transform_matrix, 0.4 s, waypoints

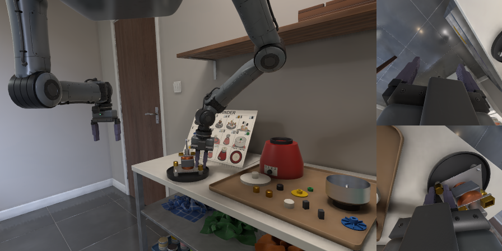R 369 -175 59, 5 12 -99, 13 98 13, 22. L 381 234 189, 0 0 -100, -15 -99 0, 94. Base. Camera -559 -178 365, 99 5 -14, 5 -100 -5
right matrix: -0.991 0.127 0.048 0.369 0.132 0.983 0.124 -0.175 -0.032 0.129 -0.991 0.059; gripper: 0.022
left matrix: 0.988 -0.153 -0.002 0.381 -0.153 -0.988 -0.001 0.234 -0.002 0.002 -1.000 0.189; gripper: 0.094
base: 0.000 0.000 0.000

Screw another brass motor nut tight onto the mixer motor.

right matrix: -0.531 0.846 0.051 0.368 0.843 0.521 0.134 -0.173 0.087 0.114 -0.990 0.058; gripper: 0.016
left matrix: 0.988 -0.153 -0.002 0.381 -0.153 -0.988 -0.001 0.234 -0.002 0.001 -1.000 0.189
